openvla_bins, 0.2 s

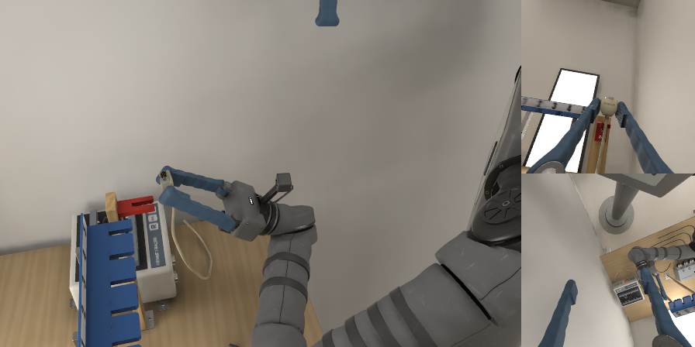R 99 -276 827, 0 75 66, 0 66 -75, 124. L -141 20 810, -80 -31 -52, -23 -64 73, 30. Camera 883, 0 -75 -66

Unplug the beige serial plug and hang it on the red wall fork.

128 128 128 128 128 128 255 116 132 127 130 128 128 42
